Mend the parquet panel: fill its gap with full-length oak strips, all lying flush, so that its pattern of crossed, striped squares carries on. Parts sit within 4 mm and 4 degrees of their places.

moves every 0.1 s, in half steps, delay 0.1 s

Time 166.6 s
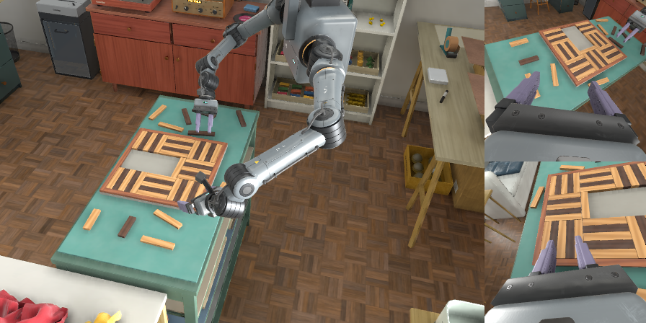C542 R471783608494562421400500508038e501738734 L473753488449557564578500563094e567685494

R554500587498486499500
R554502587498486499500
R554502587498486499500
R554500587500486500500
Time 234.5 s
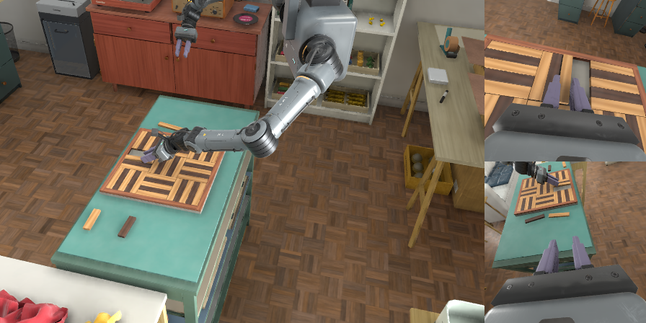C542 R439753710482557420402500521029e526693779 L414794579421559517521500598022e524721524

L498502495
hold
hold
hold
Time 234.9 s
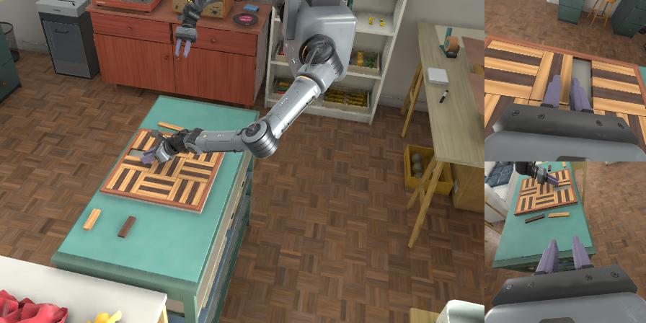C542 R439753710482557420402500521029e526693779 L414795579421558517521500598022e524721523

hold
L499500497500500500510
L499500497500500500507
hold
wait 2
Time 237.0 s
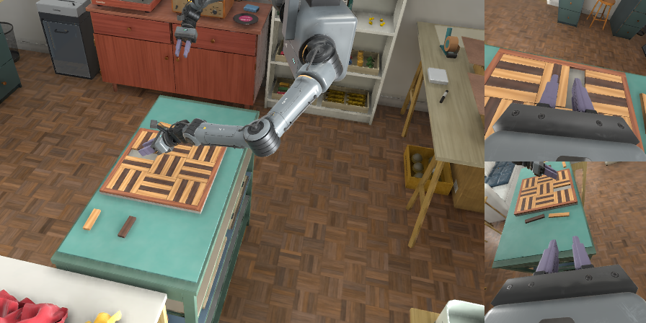C542 R439753710482557420402500521029e526693779 L414784578421558517521500598029e525716520

B470489499
L510506506500500500500 B459485499
B458485499
B465487499
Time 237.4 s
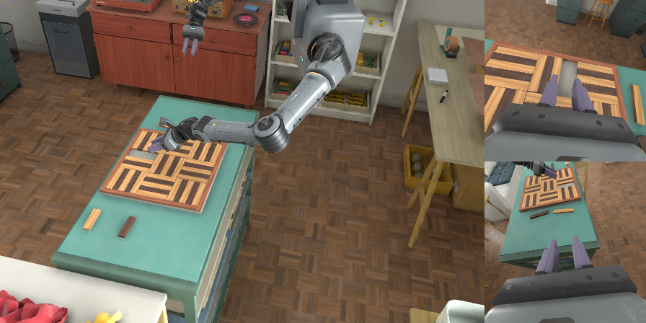C542 R450753717482557420402500522029e537693785 L425784585421558517521500598029e535716526

B479492499
hold
hold
hold
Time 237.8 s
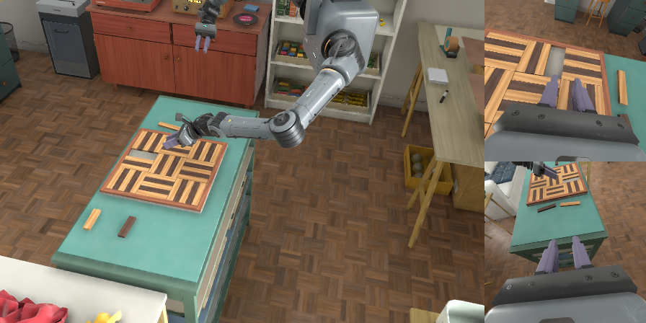C542 R460753723482557420402500522029e547693790 L435784591421558517521500598029e545716531

hold
hold
hold
L498500499
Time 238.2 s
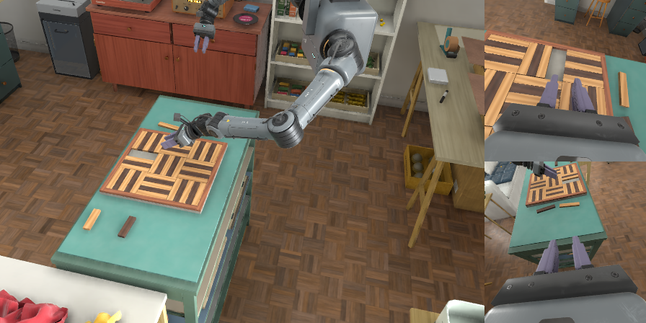C542 R459753722482557420402500522029e547693790 L434784590420558517521500598029e544716531

hold
hold
hold
L508500507
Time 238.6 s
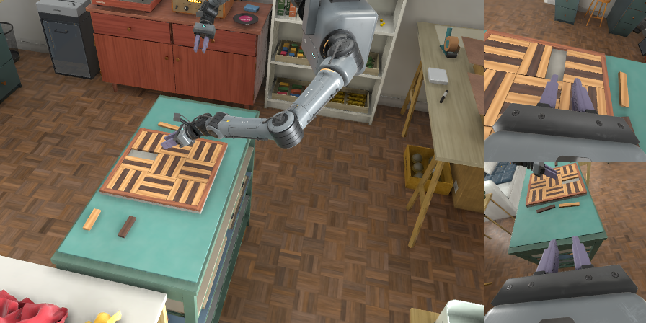C542 R459753722482557420402500522029e547693790 L434784590420558517521500598029e544716531

L518500517500498500500
L534500533500496500500
L549500548500494500509
L563500560500494500500
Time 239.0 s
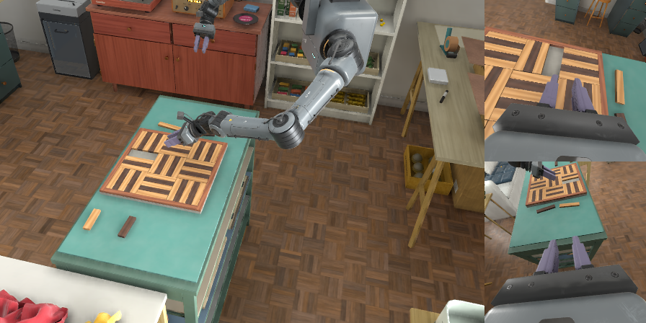C542 R459753722482557420402500522029e547693790 L438784594420558516520500598029e545717531

L571502569500492500500
L575504574501492498500
L574510576499492497500
L575516574498492499500
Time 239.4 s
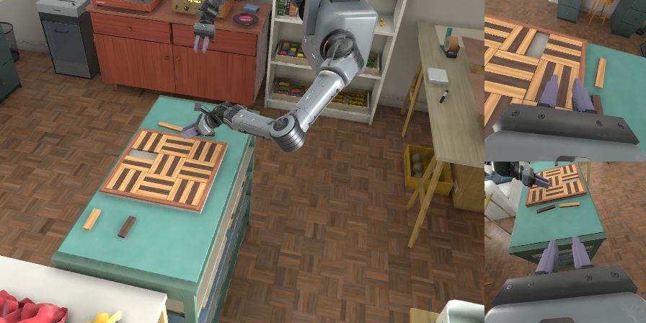C542 R459753722482557420402500522029e547693790 L453784609420558512514499599029e547722532

L574520573500492500500
L565522564500492500500
L555522553500494500500
L537518537
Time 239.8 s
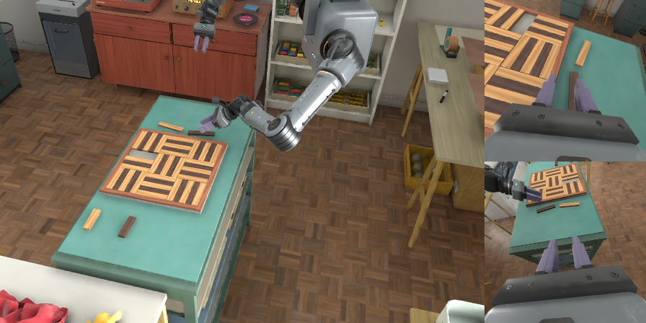C542 R459753722482557420402500522029e547693790 L469788624420559507508500600038e543727540

L522512522500498500500
L510506510
hold
hold
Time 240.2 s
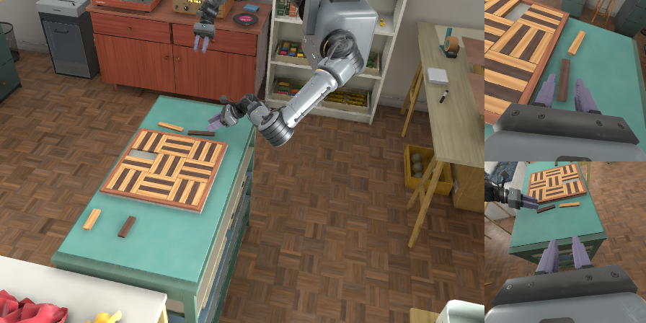C542 R459753722482557420402500522029e547693790 L475791630420559505506500600038e538727546

hold
hold
L496508500
L490518501500498500500
L488526500
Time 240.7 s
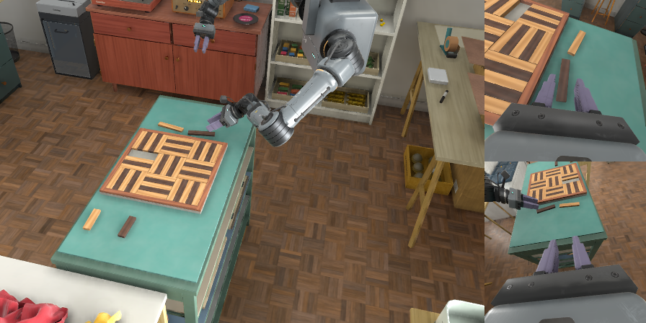C542 R459753722482557420402500522029e547693790 L475792630420559505506500600038e538728546

L490530501
L496528500
L498520499
L500512500
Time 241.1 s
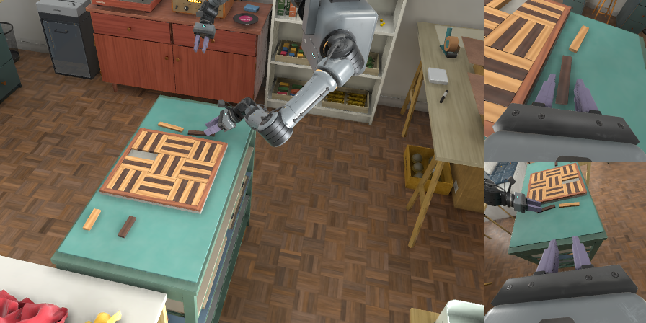C542 R459753722482557420402500522029e547693790 L473797630419559505505500600038e538730549

L500504500
hold
L500500500499500502479
L500500500
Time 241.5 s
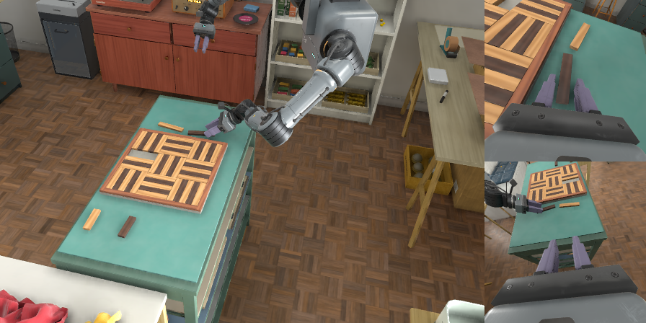C542 R459753722482557420402500522029e547693790 L473799630419559505505500600038e538730549

hold
hold
hold
hold
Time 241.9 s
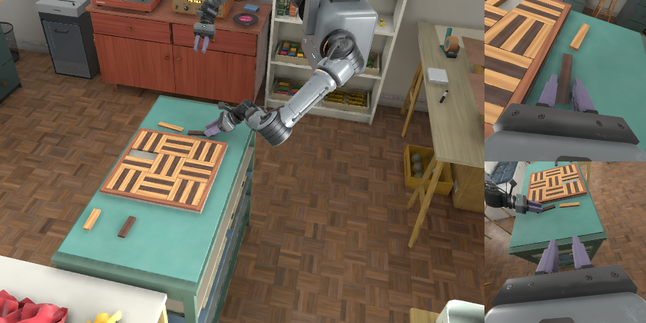C542 R459753722482557420402500522029e547693790 L473799630419558504506500600024e538730550

hold
hold
L500484500500500500494
L498468499
L494450494
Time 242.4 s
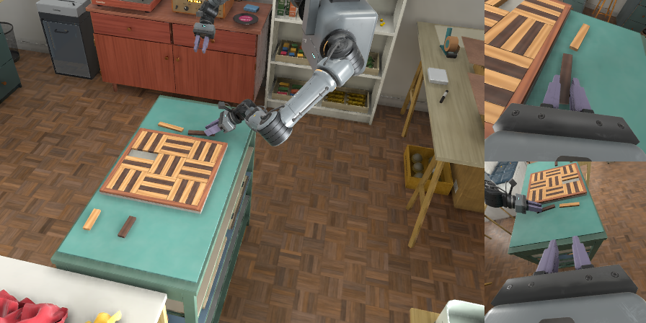C542 R459753722482557420402500522029e547693790 L473798630419558504506500600022e538730549

L489442491
L475448479499502497500
L462462465499504497500
L448480450501506498500
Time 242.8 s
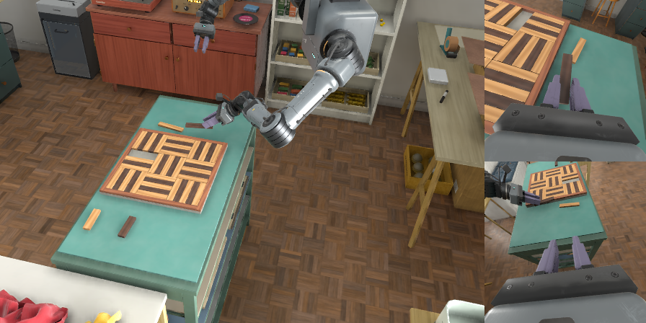C542 R459753722482557420402500522029e547693790 L470787628420559505506500600022e541728543

L436494442501506498500
L431500439499506497500
L431500439499508497500
L432500437500508496500
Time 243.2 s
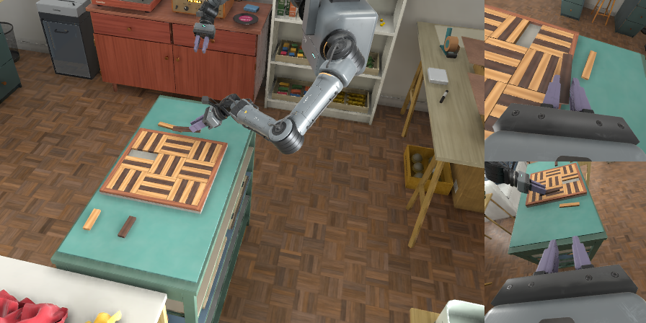C542 R459753722482557420402500522029e547693790 L457784616421561508510500599022e547728537

L430500436500506496500
L431502439499506497500
L433508440499508497500
L432512437499508497500
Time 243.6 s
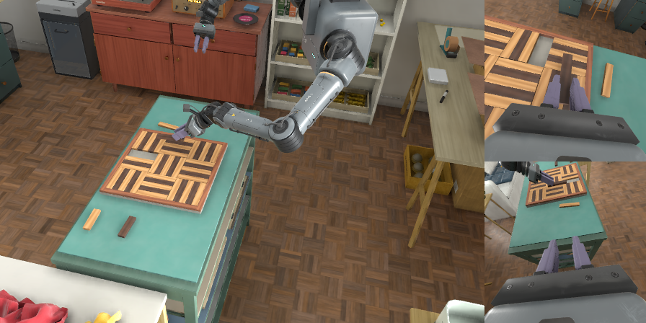C542 R459753722482557420402500522029e547693790 L443784604423563512515500599022e546724535

L433516440499506497500
L441518446499504497500
L450518454499504497500
L465514469500504500500
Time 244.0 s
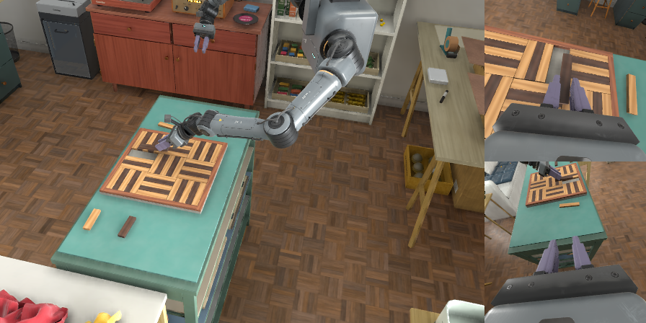C542 R459753722482557420402500522029e547693790 L427788589425565516521500598022e541722538

L480508482
L493506492
hold
L500500500
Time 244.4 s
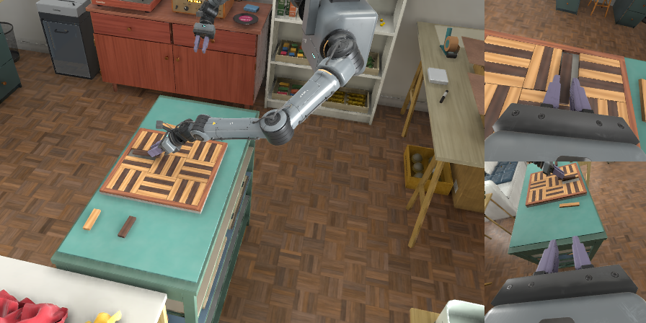C542 R459753722482557420402500522029e547693790 L421790584426565517523500597022e538721541

hold
hold
L487506502
L475510504
L473512508
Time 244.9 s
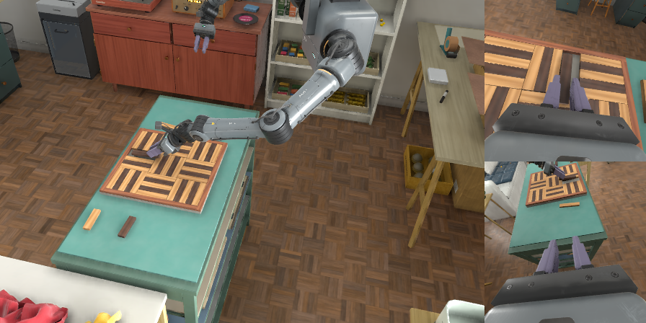C542 R459753722482557420402500522029e547693790 L420791584426565517523500597022e538722542

L481512505
L489510503499500502500
L493508501501500503500
L496508500501500503500
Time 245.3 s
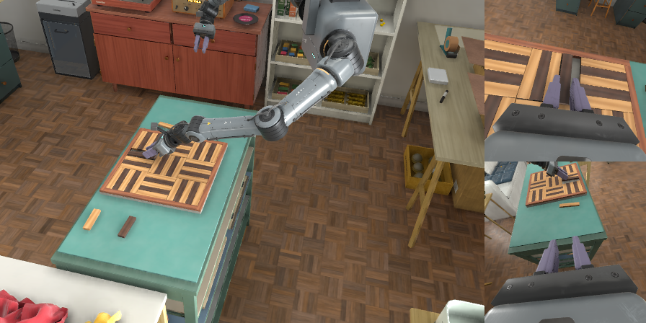C542 R459753722482557420402500522029e547693790 L416793585425564517523500597022e534723547

L499508497501500503500
L500506496501500503500
L499502493
L498500495
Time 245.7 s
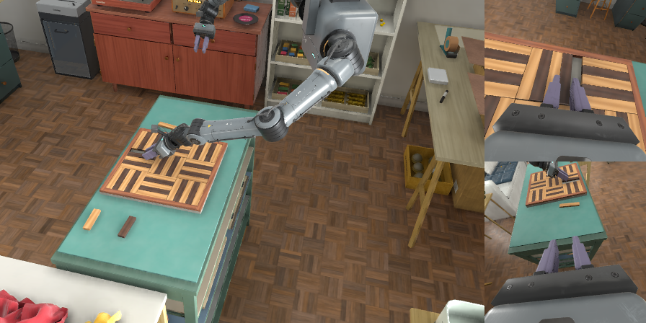C542 R459753722482557420402500522029e547693790 L415795585424563517523500597022e534724548

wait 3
L499500497500500500510
L499500497500500500507
hold
hold
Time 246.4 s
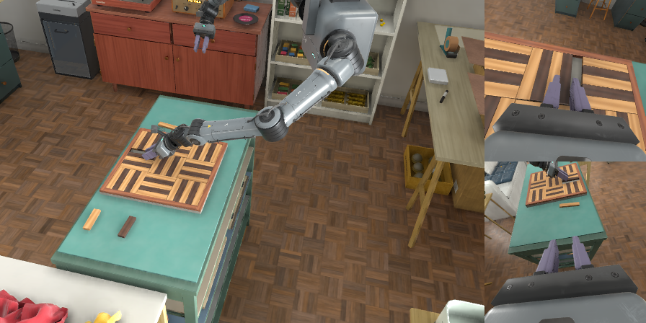C542 R459753722482557420402500522029e547693790 L415795584424563518523500597022e535724548

hold
hold
hold
hold
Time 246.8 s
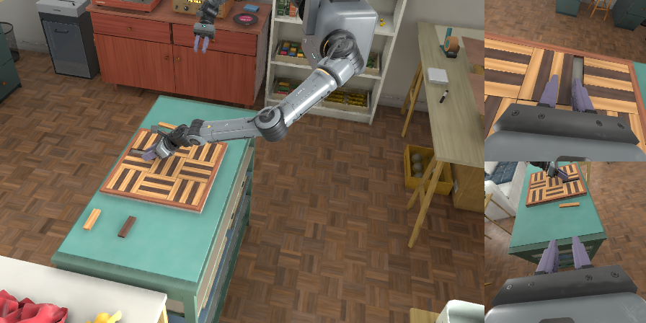C542 R459753722482557420402500522029e547693790 L415795584424563518523500597029e535724548

hold
L501488503
L502478508
L509466521499502502500
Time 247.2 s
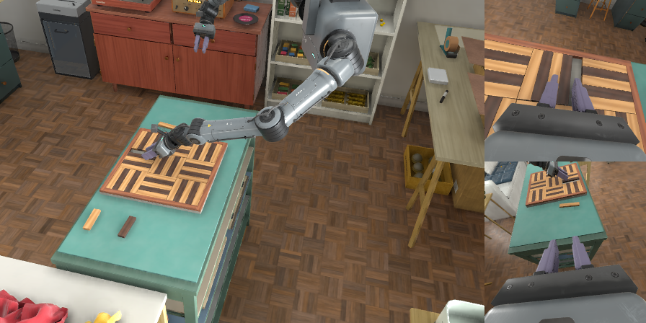C542 R459753722482557420402500522029e547693790 L415793585424563518523500597029e535723547

L518462538499504502509
L527464559500504500500
L533472576502506501500
L539486586501506503500
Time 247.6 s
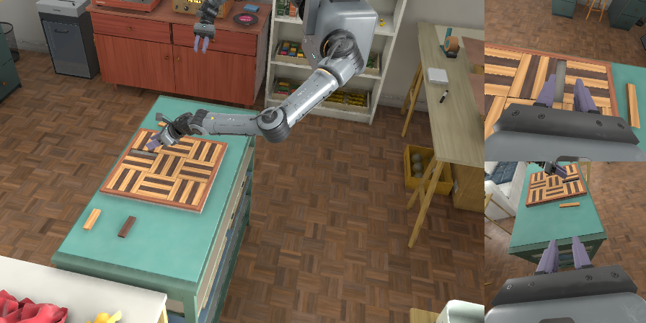C542 R459753722482557420402500522029e547693790 L420786595424562520525500597038e536722544

L542498590501506503500
L541506591501508503500
L539510590501508503500
L540514589502506501500
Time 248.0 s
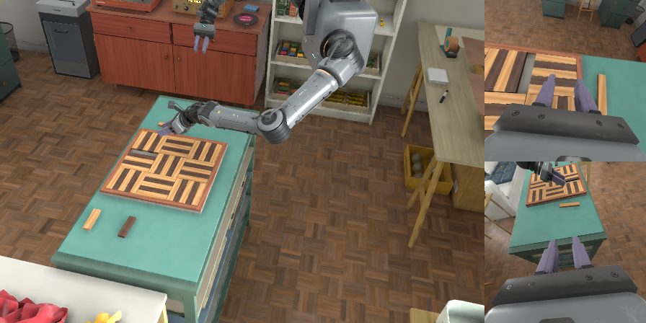C542 R459753722482557420402500522029e547693790 L429785614424560524530500595038e537724545

L541520587502506501500
L535522577501506503500
L528520564501506503500
L520516546
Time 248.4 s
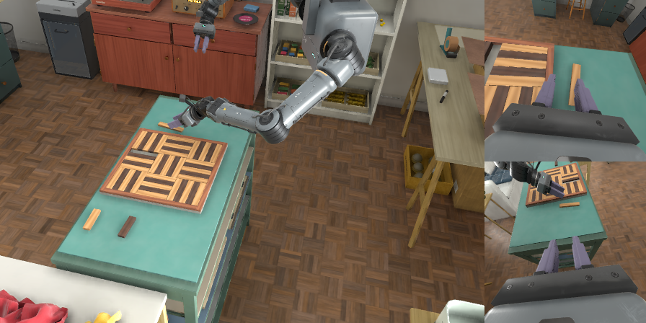C542 R459753722482557420402500522029e547693790 L437790632424559528535500594038e536729551

L513512526500502500500
L507506513
hold
hold
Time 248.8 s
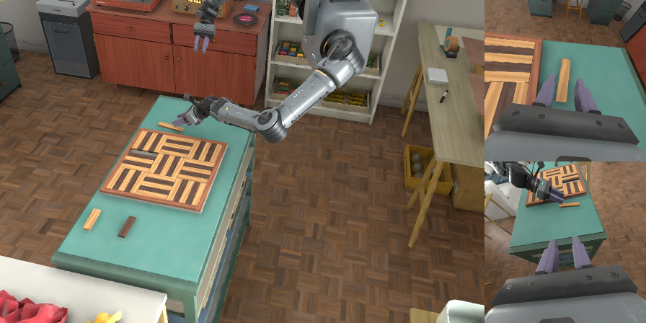C542 R459753722482557420402500522029e547693790 L440792638425559529536500593038e535731555

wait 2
L496506500
L492516502
L493524505
L495528504
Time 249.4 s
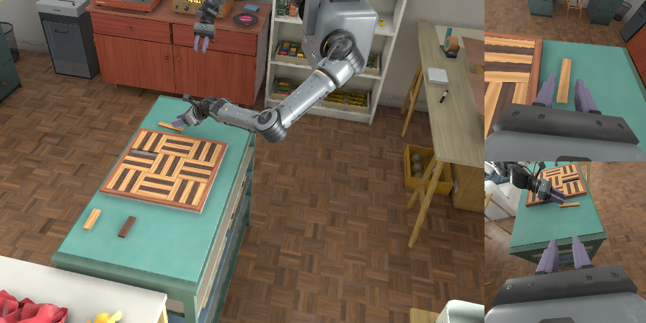C542 R459753722482557420402500522029e547693790 L439793638425559529536500593038e535732556

L497526501
L498520499
L500510500
hold
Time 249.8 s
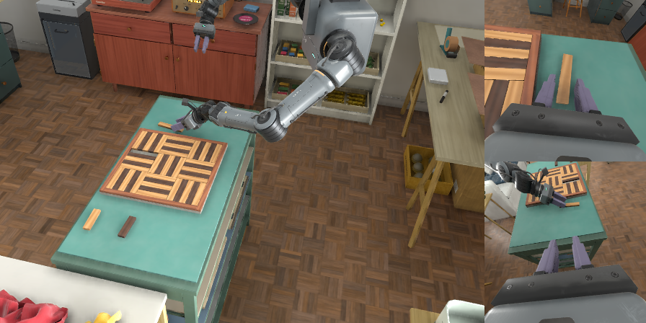C542 R459753722482557420402500522029e547693790 L438799638425559529536500593038e535733559

hold
L500498500500500500479
hold
hold
hold
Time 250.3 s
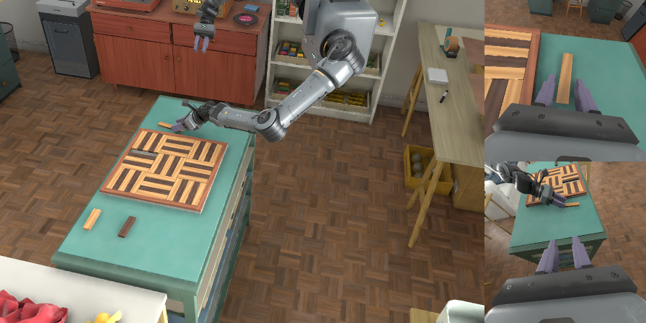C542 R459753722482557420402500522029e547693790 L438799638425559529536500593037e535734559

hold
hold
L500500500500500500494
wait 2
L500486500
L498470499
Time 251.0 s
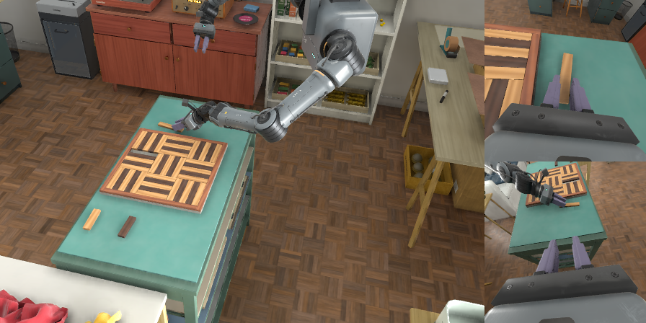C542 R459753722482557420402500522029e547693790 L438799638425559529536500593022e535733559

L497454494
L494446485501498498500
L489452466501496498500
L484464447502496497500
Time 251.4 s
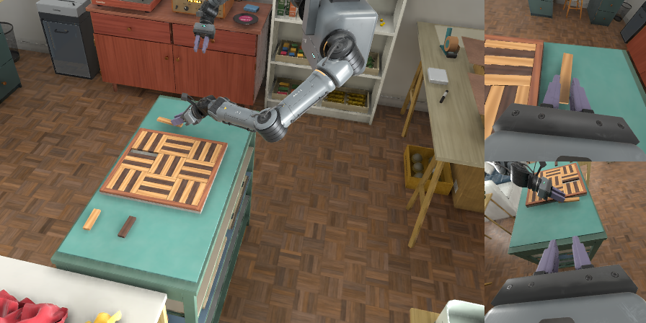C542 R459753722482557420402500522029e547693790 L437790637425559529535500594022e535730555

L478482428503494495500
L473494414503492495500
L471502408505492496500
L472506407506492494500
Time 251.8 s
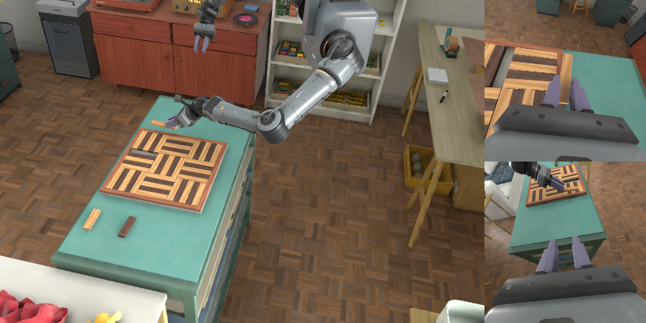C542 R459753722482557420402500522029e547693790 L433785622425561526531497595022e536726548

L470512406504492493500
L471514408504492493500
L475514417503492495500
L479514431502494497500
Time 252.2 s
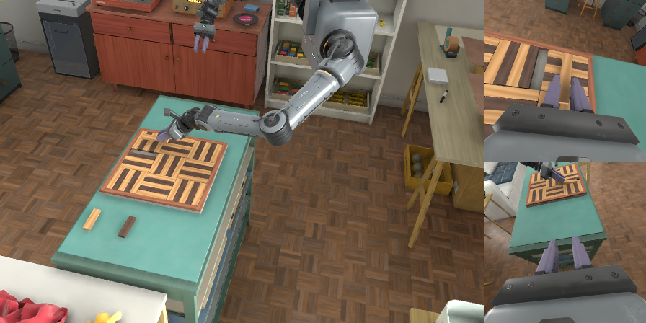C542 R459753722482557420402500522029e547693790 L426787601427564524525492597022e538724542

L485512453504496497500
L492508473501496498500
L497504489
L499502497500500500500
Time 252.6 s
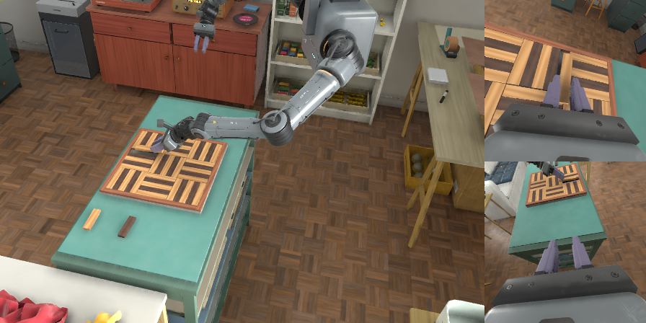C542 R459753722482557420402500522029e547693790 L423790590428565523521490597022e539723541

hold
hold
hold
L488506500511498497500
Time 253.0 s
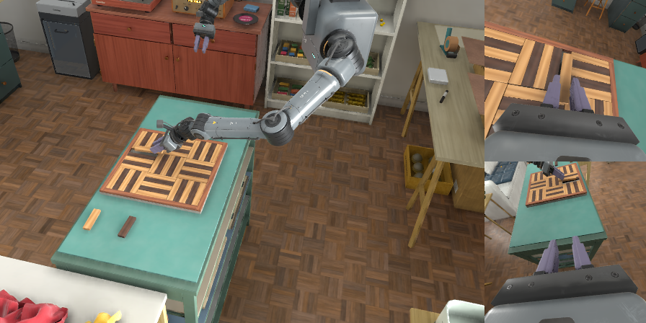C542 R459753722482557420402500522029e547693790 L423790589428565523521490597022e539723541

L478512502521498496500
L480510503515500497500
L487506502
L492502498
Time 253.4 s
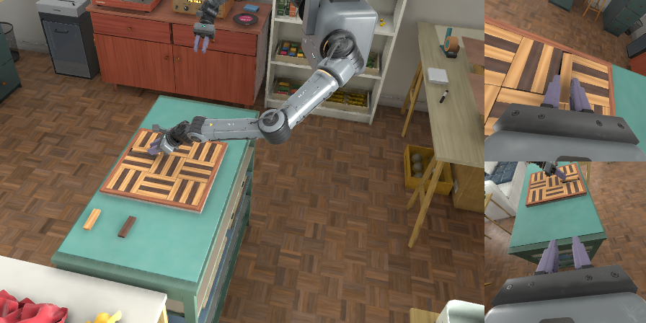C542 R459753722482557420402500522029e547693790 L419792590429564529520480596022e537724545

L493502496497500501500
L492502498486500504500
L494504503473502508500
L494506506473500508500
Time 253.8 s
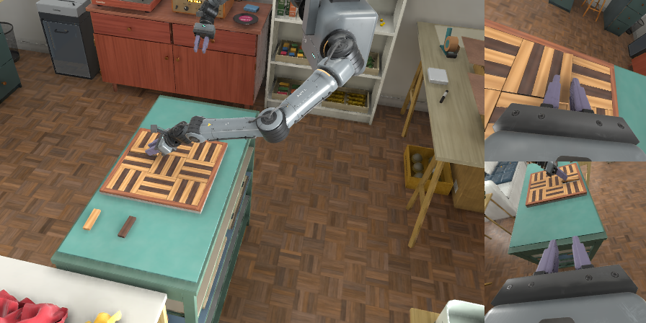C542 R459753722482557420402500522029e547693790 L418792589428564526521484597022e535724546

L494508506480500507500
L498510503
L501510503498500503500
hold
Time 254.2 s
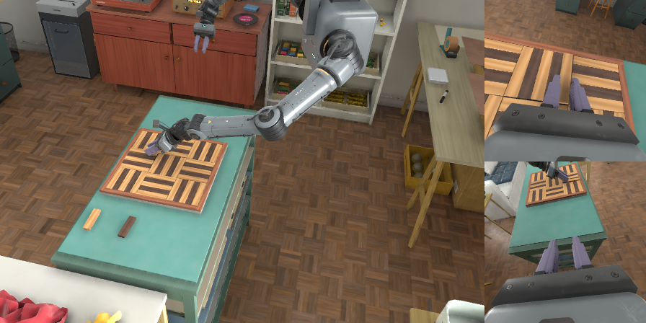C542 R459753722482557420402500522029e547693790 L417794590425564517521500598022e534724548

L500504500
hold
L500500500
hold
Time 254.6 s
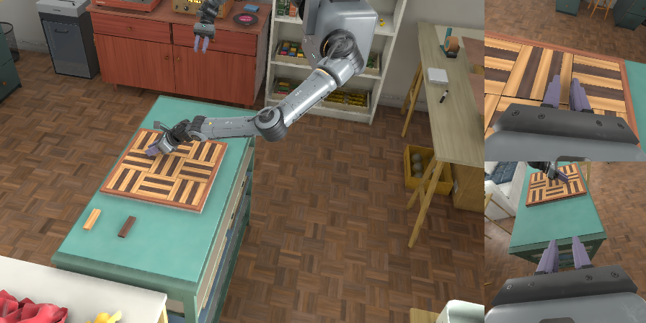C542 R459753722482557420402500522029e547693790 L417795590424563517521500598022e534725549

hold
L500500500500500500510
L500500500500500500507
hold
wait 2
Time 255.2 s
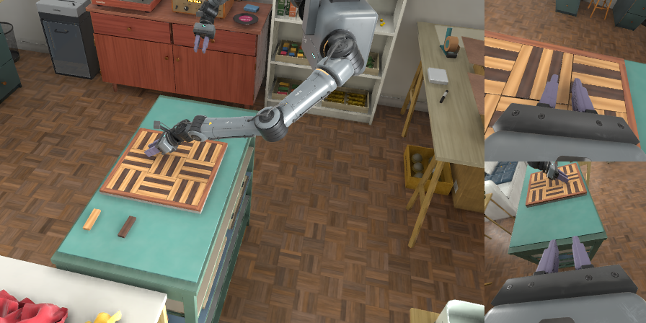C542 R459753722482557420402500522029e547693790 L417795590424563517521500598029e534725549

hold
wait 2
L501480498
L504456497
L512430495
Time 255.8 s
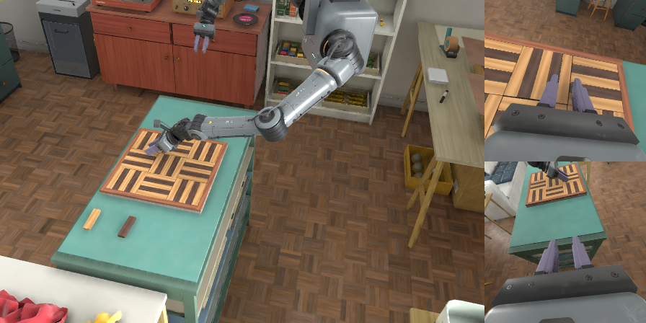C542 R459753722482557420402500522029e547693790 L417792591424563517521500598029e535724548

L524416495500500500540
L536416493500502500540
L544428490500502500540
L544448490500500500540
